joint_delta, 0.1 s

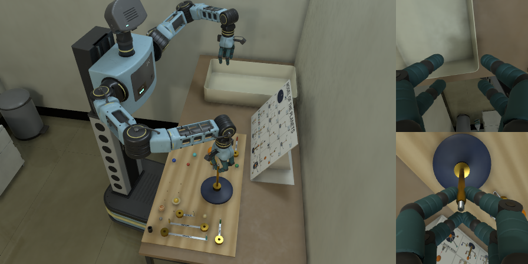R joints 94 40 -96 82 93 -87 -112, 548 -213 158, 0 0 -100, -89 46 0, 3, tips 19 -10 130, 19 9 131, -19 5 130, -19 -5 130. L joints 144 82 -126 115 104 -103 122, 387 371 272, 0 0 -100, 0 -100 0, 43, tips 19 30 131, 19 -29 131, -19 -29 131, -19 29 131. Torso joints 670. Base. Camera 738 -1008 1175, -24 66 -71, 94 34 0

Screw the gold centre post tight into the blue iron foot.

R503497493473507505826497t500522488i500465476m500469477r500531477 L499501499501499501500501t500500500i500500501m500500501r500500501 B500500500
